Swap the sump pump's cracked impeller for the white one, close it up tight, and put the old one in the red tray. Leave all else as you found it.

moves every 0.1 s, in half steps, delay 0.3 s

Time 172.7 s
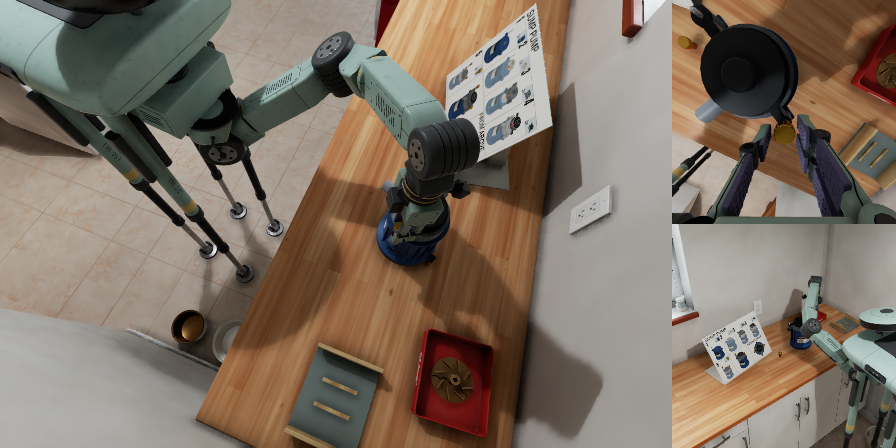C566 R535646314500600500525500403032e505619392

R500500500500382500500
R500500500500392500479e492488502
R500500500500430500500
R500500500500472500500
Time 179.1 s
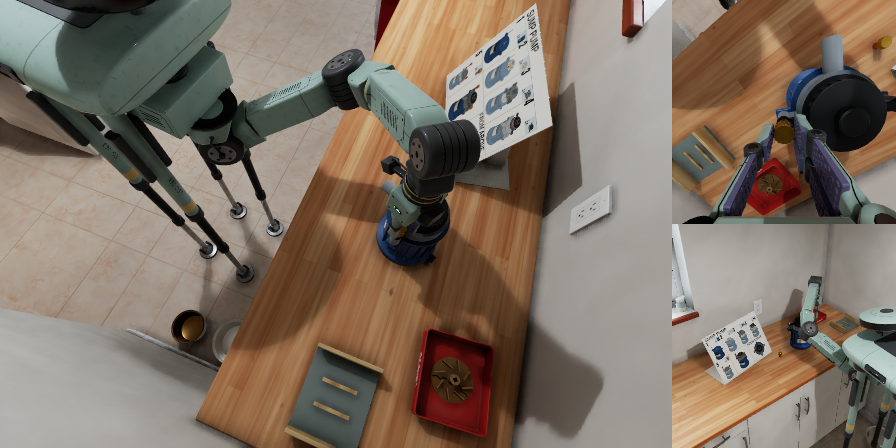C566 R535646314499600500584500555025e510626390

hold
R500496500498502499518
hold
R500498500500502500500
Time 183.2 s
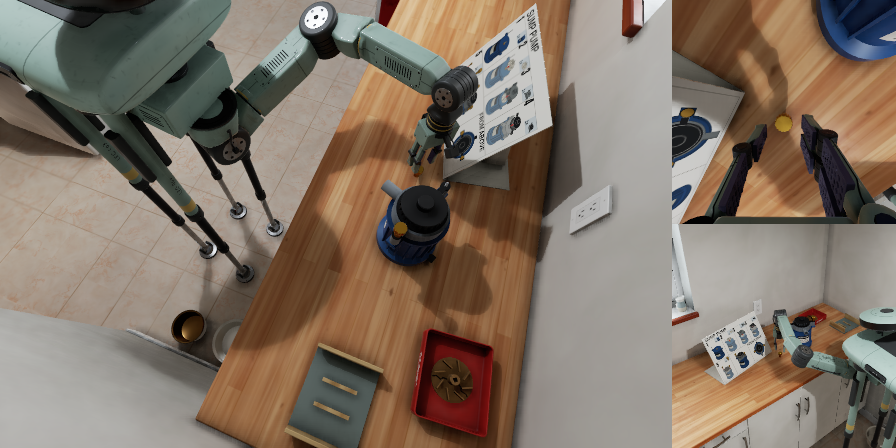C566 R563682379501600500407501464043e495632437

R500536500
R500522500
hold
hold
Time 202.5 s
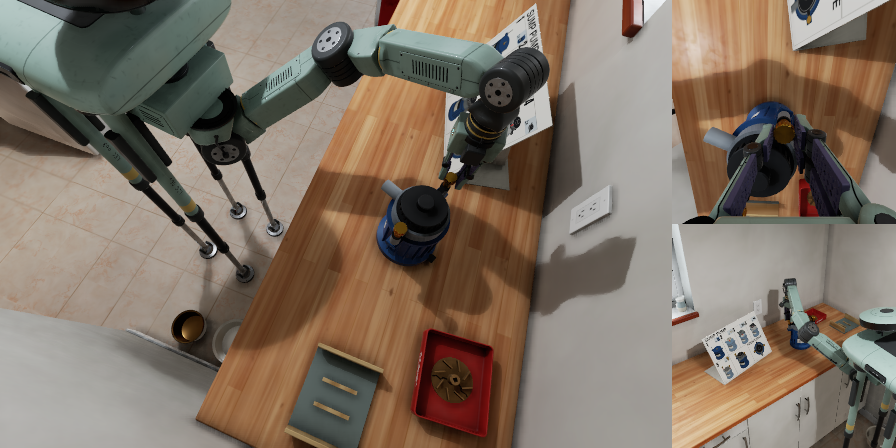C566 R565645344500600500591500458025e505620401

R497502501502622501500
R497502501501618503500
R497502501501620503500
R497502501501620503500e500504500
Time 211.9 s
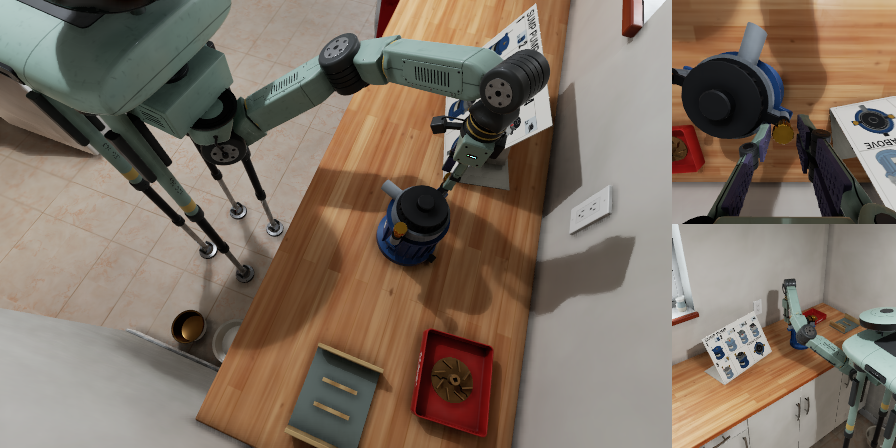C566 R565646344499600500536500593032e508625400

R500500500500388500500
R500500500500386500500
R500500500498382499500
R502500501500386500500e485478503
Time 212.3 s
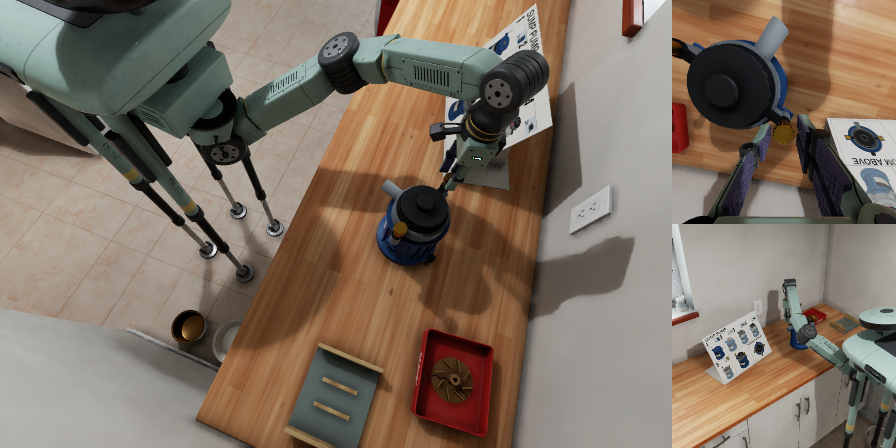C566 R565646344499600500504500600032e508624400

R500498500500386500500
R500498500500384500500
R500500500500382500500
R500500500500386500500e495494501
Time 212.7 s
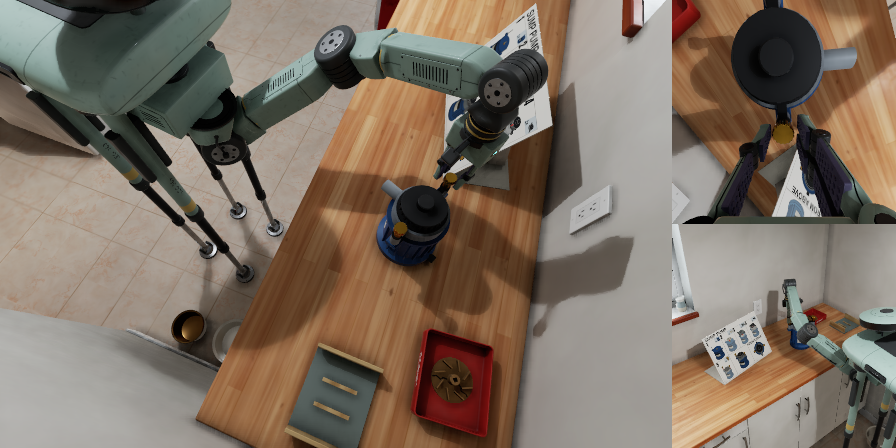C566 R565646344499600500429500570032e505621401

R500500500500384500500e499500502
R500500500500386500500e501502503
R500500500500384500500e501502503
R500500500500384500500e501502503
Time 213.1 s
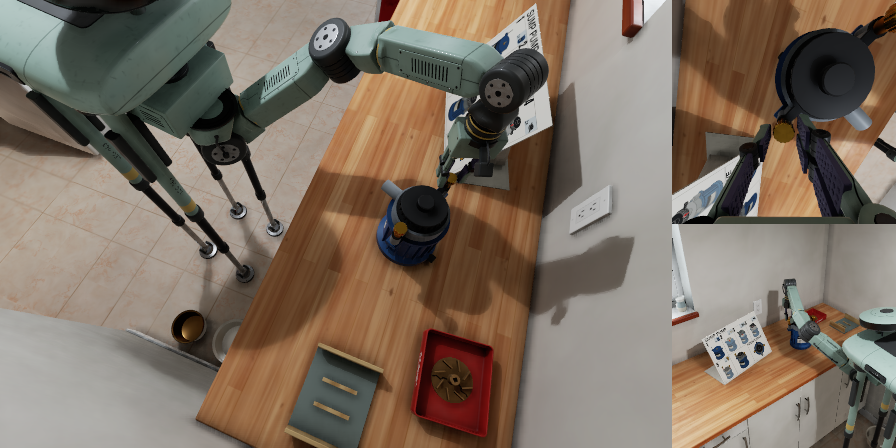C566 R565645344500600500400500493032e503618401

R500500500500386500500e499500502
R500500500500384500500e498500499
R500500500500382500500e498500499
R500500500500384500500e500500500
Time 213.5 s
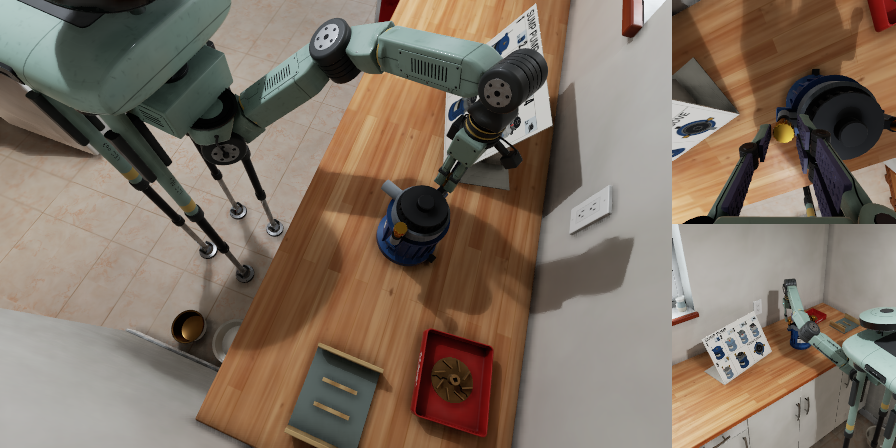C566 R565646344500600500438500422032e504618401

R500500500500382500500e500500500
R500500500500386500500e500502500
R500500500500386500500e501500498
R500500500500382500500e501500498
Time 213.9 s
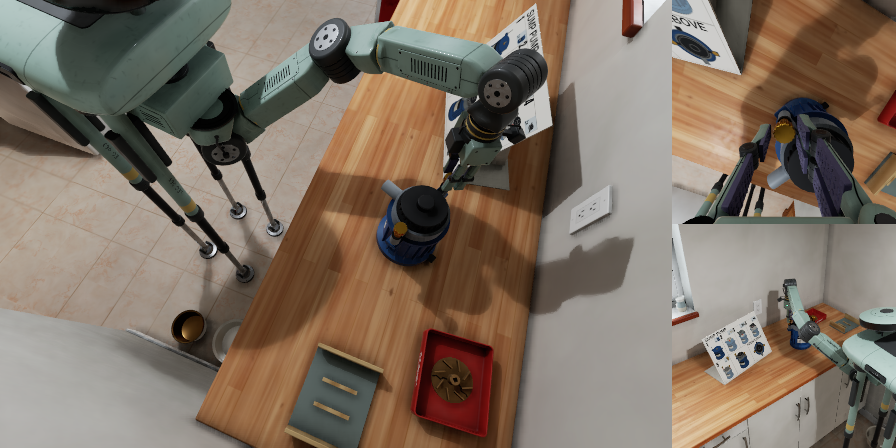C566 R565645344500600500518500402032e503618401

R500500500500382500500e501500498
R500500500500386500500e501500498
R500500500500382500500e501500498
R500500500500392500479
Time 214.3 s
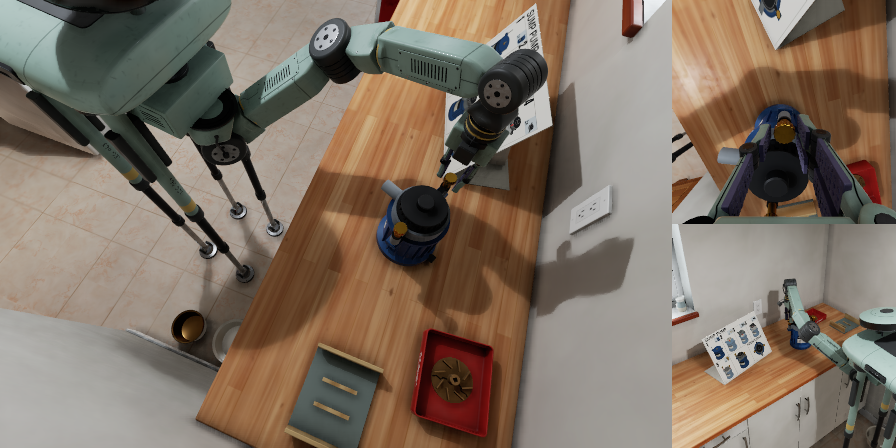C566 R565646344500600500585500448032e504618401

R500500500500432500500e500500500
hold
hold
hold
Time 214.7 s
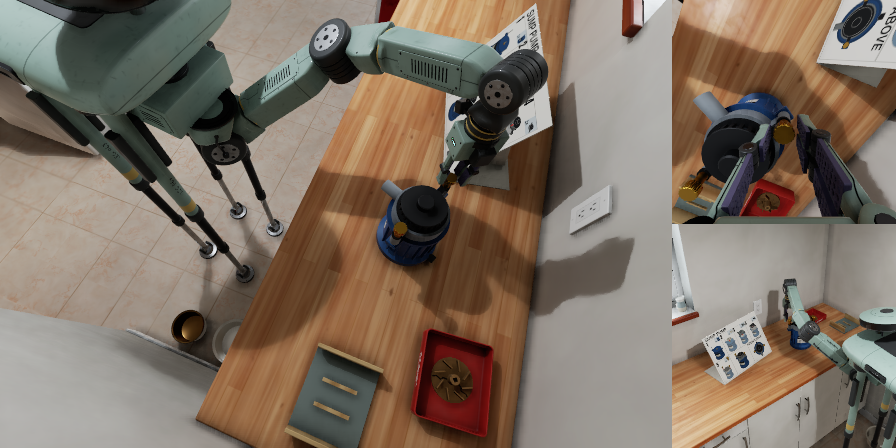C566 R565646344500600501596500526032e503618400

hold
hold
hold
R500502500500508500500
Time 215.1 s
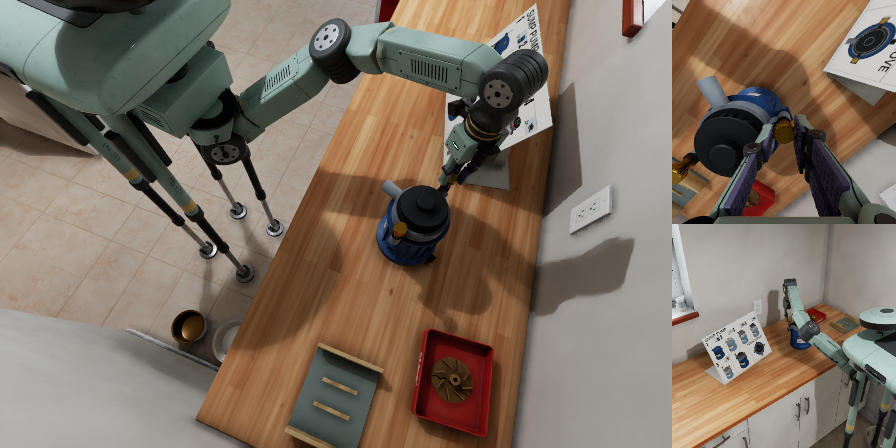C566 R565645344500600501593500538025e504618400

R500502500500548500500
R500502500500592500500
R500502500500616500500
R500502500500622500500
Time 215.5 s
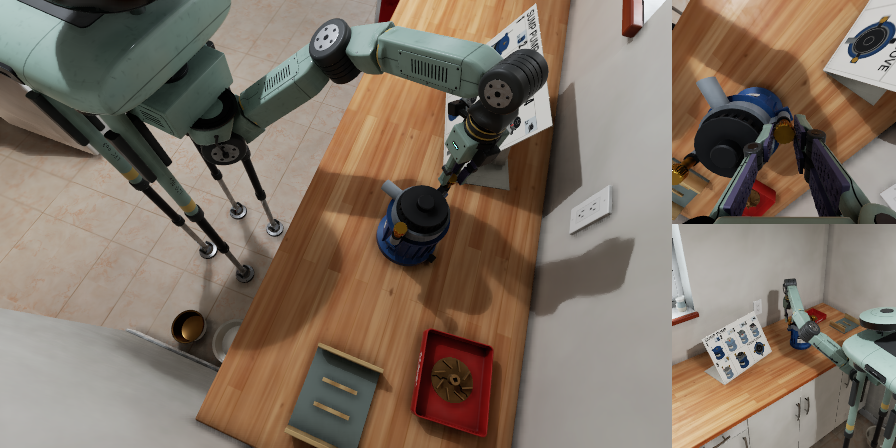C566 R565645344500600500593500536025e504618401

R500502500500624500500
R498502499500624500500
R498502499500622500500
R498502499502622501500
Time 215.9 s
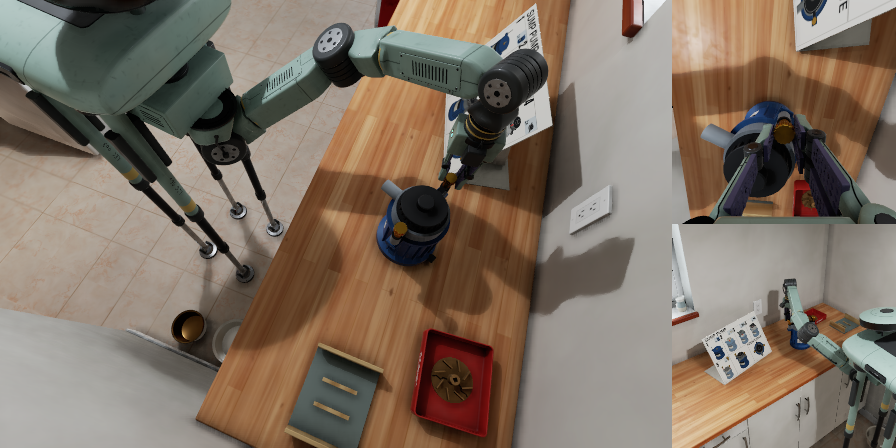C566 R565645344500600500593500464025e505621401

R497502501502622501500
R497502501502624501500
R497502501502622501500e502506501
R497502501502622501500
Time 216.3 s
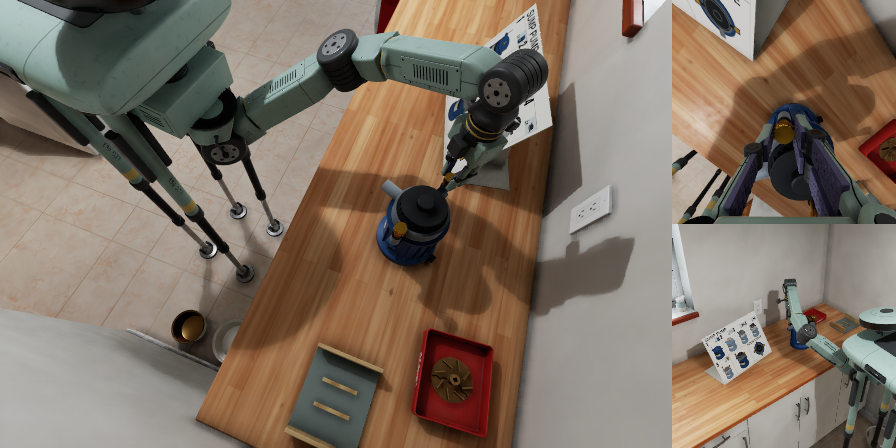C566 R565645344501600500533500405025e507624401

R497502501502624501500e497498501
R496502502502622501500
R496502502502624501500e499500502
R496502502501624498500
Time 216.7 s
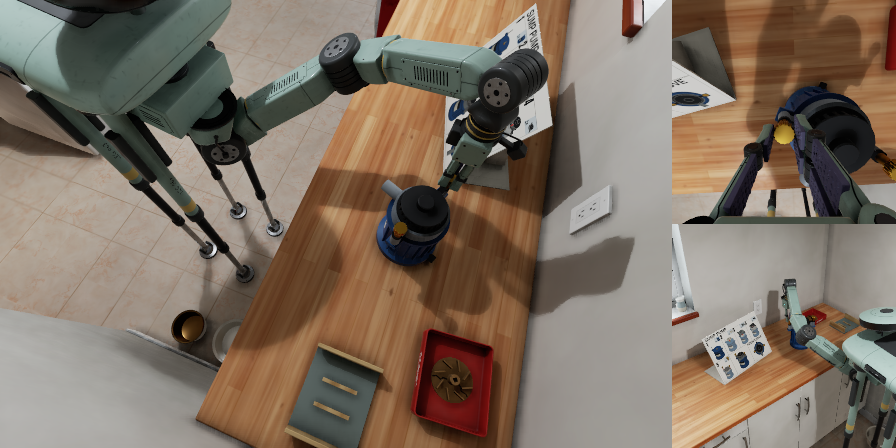C566 R565645344501600499448500415025e508626401

R498502503501624498500e501500503
R498502503502618501500e497498501
R498502503502600501500
R498502503502572501500
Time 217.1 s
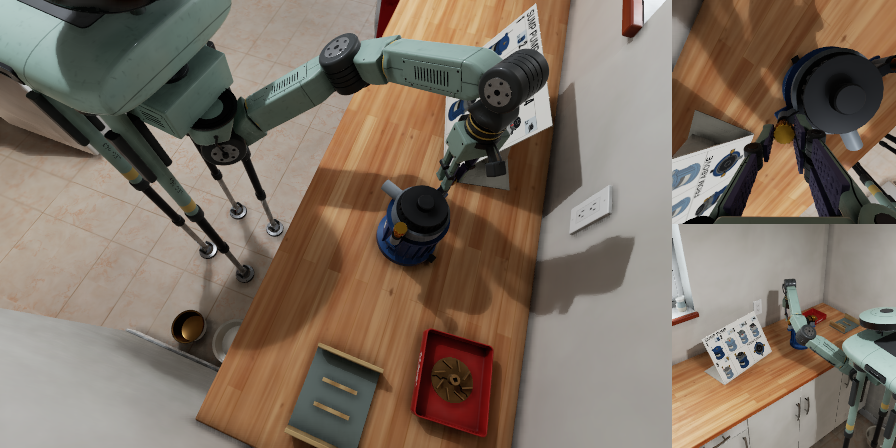C566 R565646343500600499401500486025e508626401

R498502503502548501500e497496501
R499502502502532501500
R499502502502524501500
R499502502502522501500
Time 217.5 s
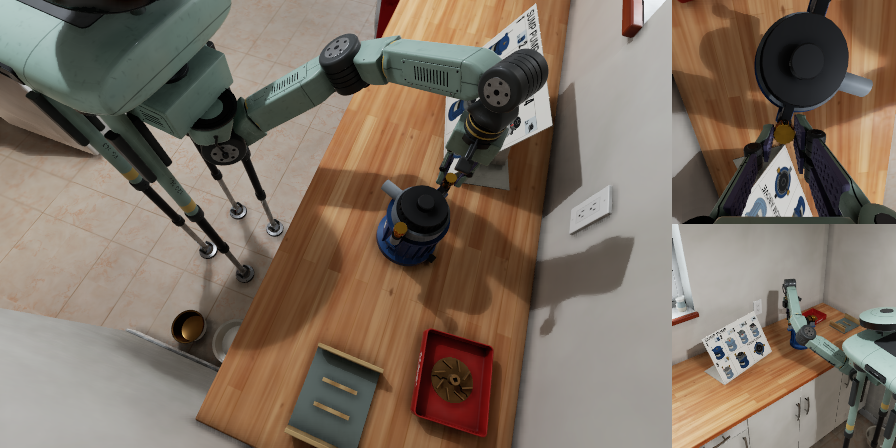C566 R565646343500600499415501553025e508626401

R498502503502522501500
R500502504502522501500
R501502503502522501500
R501502503502522501500
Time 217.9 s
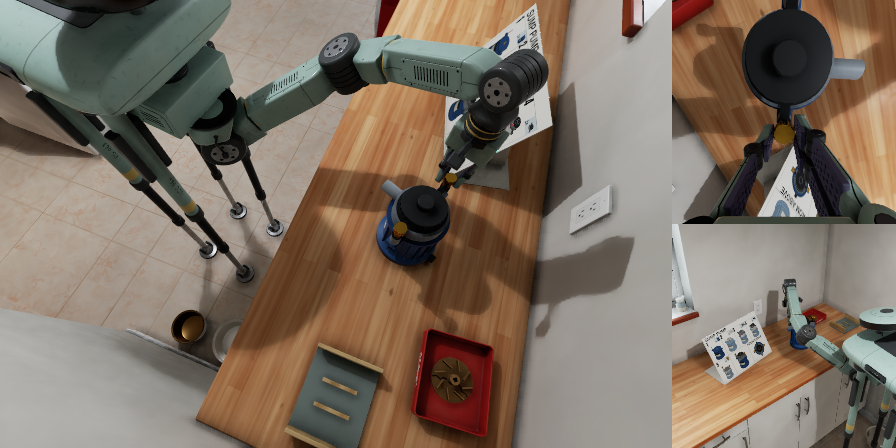C566 R565646343500600499427500568025e508625401

R499502502502522501500
R500500500500496500500
hold
hold
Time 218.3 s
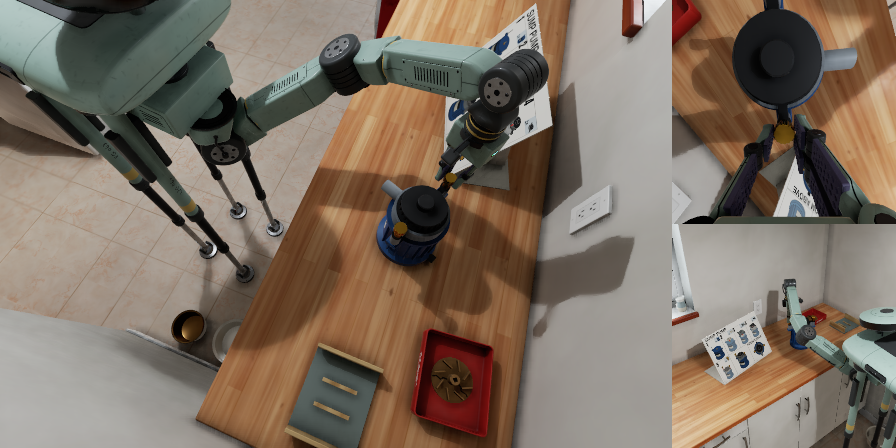C566 R565646343500600499438500579025e508626401

hold
hold
R500498500500512500500
R500498500500526500500e497494498
R500498500500534500500
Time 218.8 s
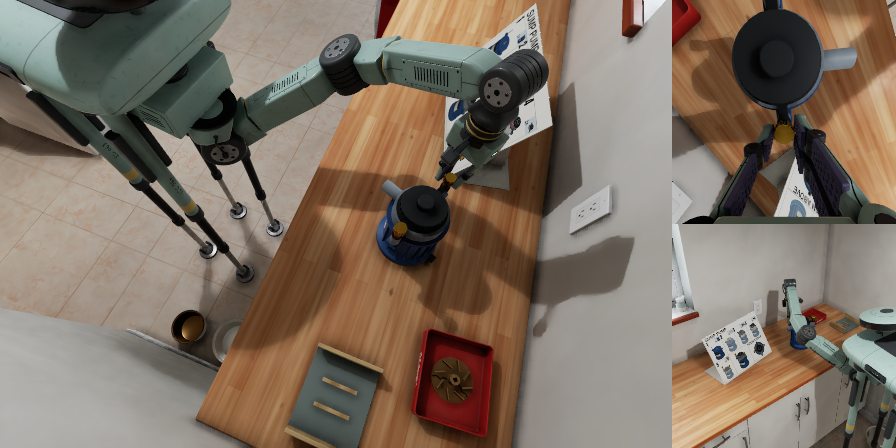C566 R565646343500600499437500578025e508626401

R500498500500536500500
R500498500500536500500
R500498500500532500500e498494499
R500498500500520500500
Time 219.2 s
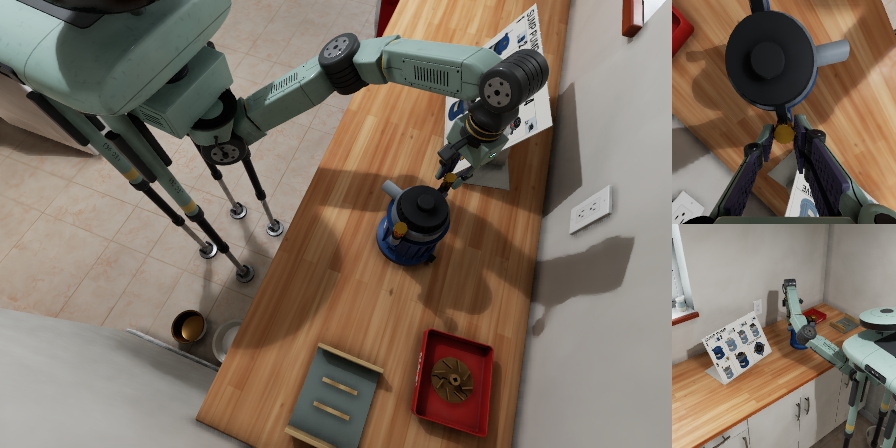C566 R565646343500600499449500586025e508625400

R500498500500510500500
hold
hold
R500498500500502500518
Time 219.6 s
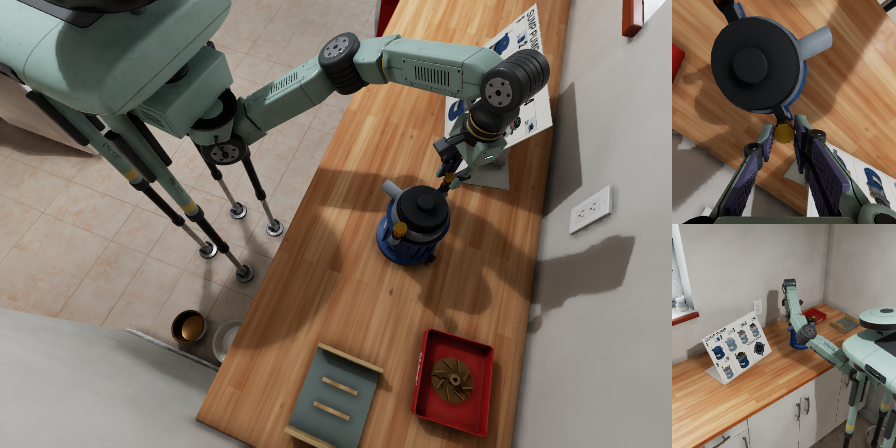C566 R565646344499600499467500594025e508625400

hold
hold
hold
R500500500
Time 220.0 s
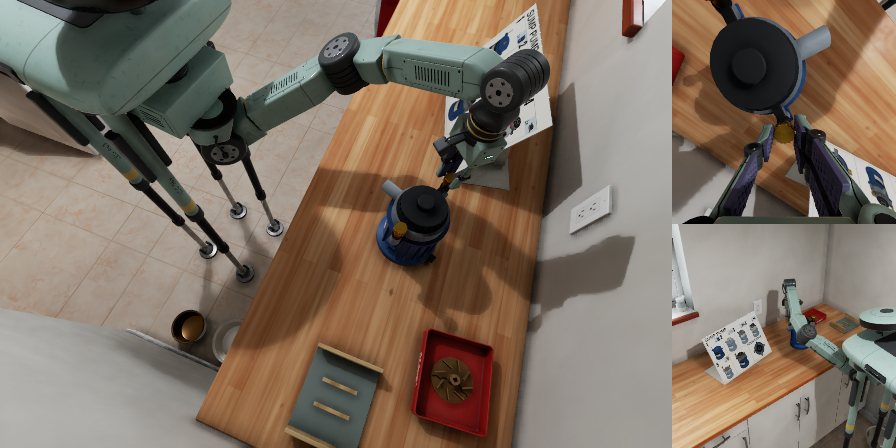C566 R565646344499600499468500595025e508625400

hold
R500496500
R500480500e489482491
R500464500499500497537e483468486
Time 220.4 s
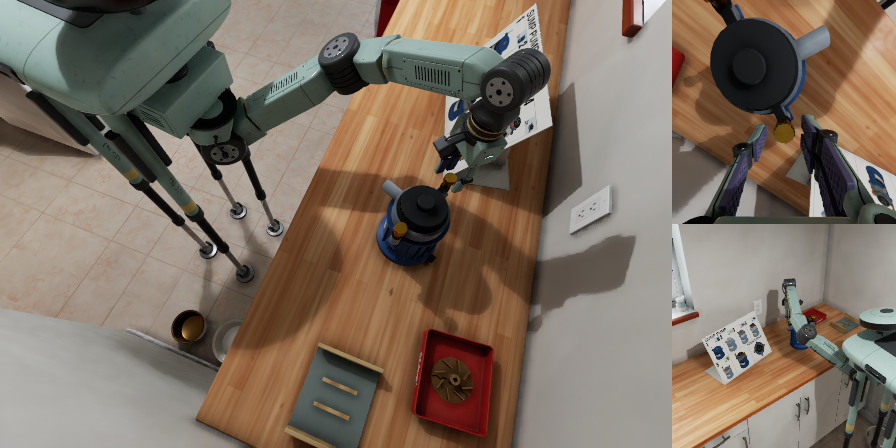C566 R565645343499600499468500595043e508625400

R495450501498500492500e479464497
R489448503496500486500
R483448506492500477500
R479450509489500471500e473486563
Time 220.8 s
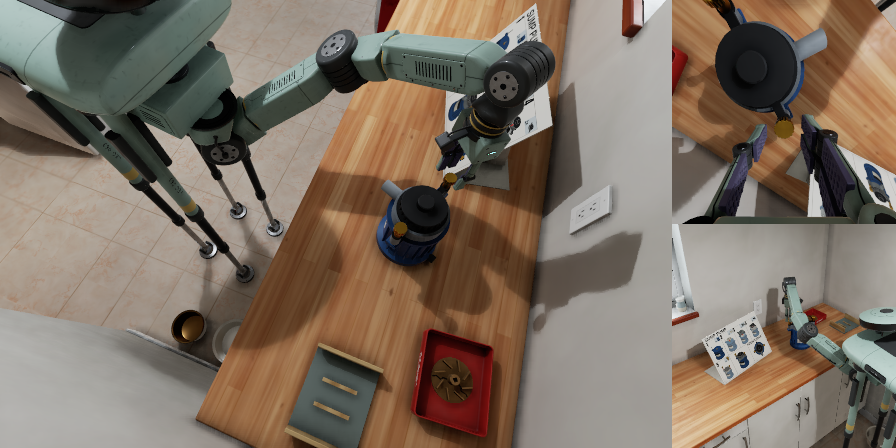C566 R565641343500600499468501595043e506621398

R473448510488500468500e475494568
R474450508488500468500e475496564
R474450508488500468500e470494561
R474450508488500468500e471496555
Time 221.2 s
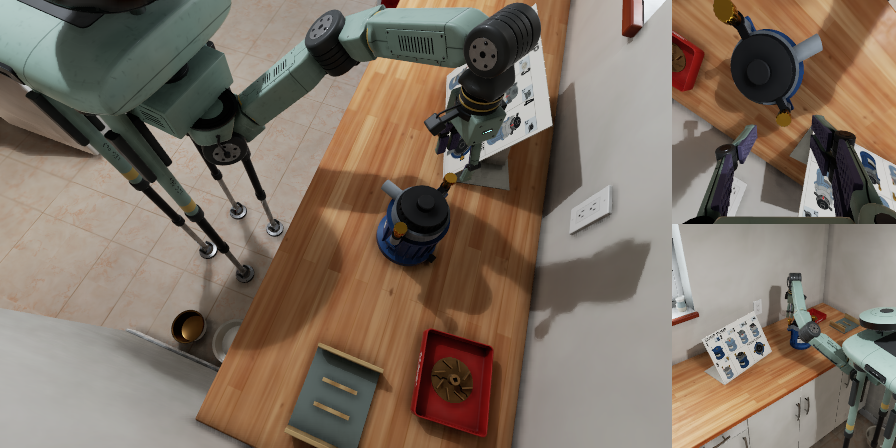C566 R562631345515599494469510595072e501616406

R474450508488500468500e479506548
R477456508491500472500e490514538
R483466506492500477500e493512528
R488476505495500485500
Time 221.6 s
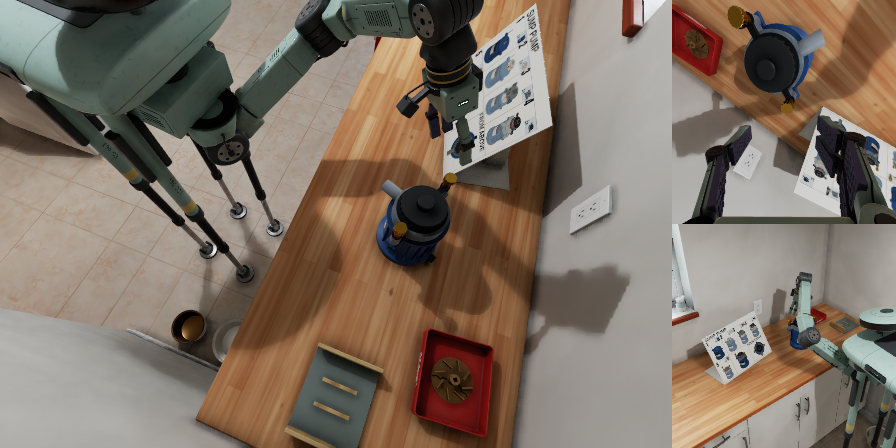C566 R556620346538591486474525593080e495615419

R495486501497500494500
hold
R500500500500500500500
hold
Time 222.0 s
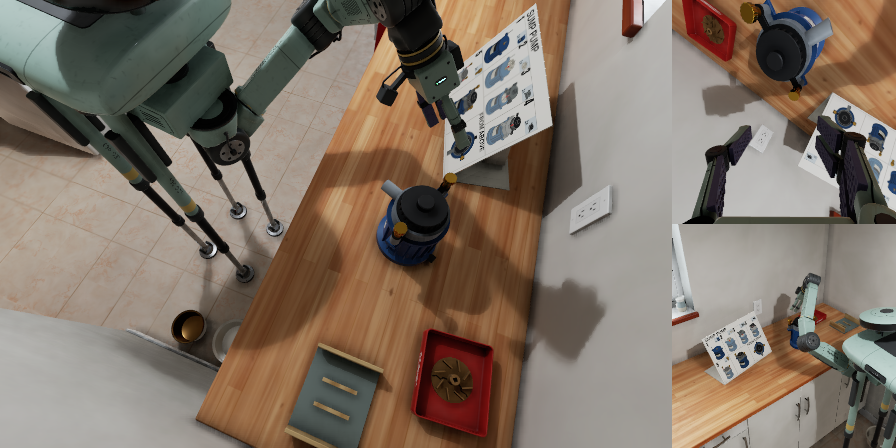C566 R552612348553583481479534591080e493617426

hold
hold
hold
hold
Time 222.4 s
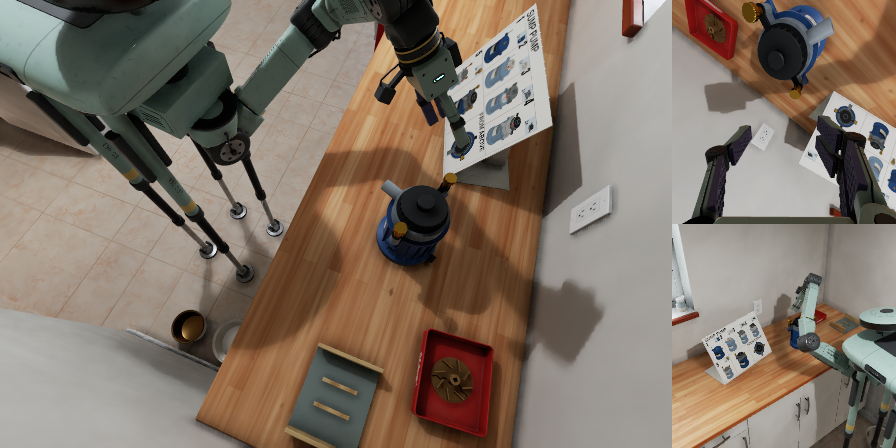C566 R552612348554582481479535591080e492617426

hold
hold
hold
hold
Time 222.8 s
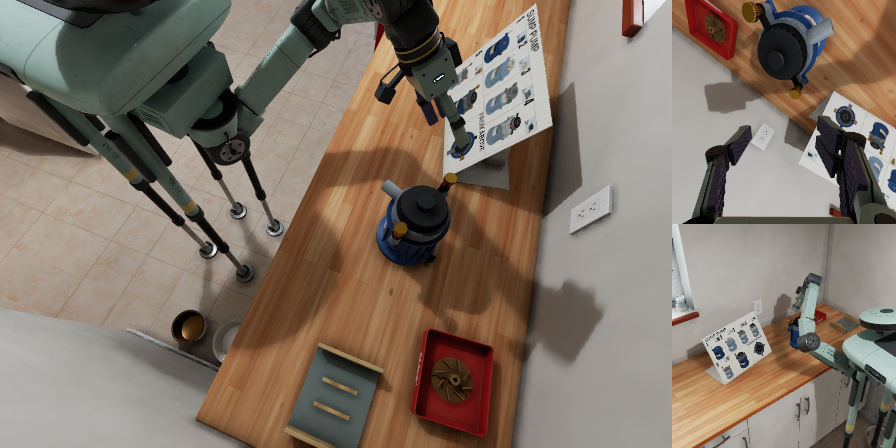C566 R552612348554582481479535591080e492617426

done
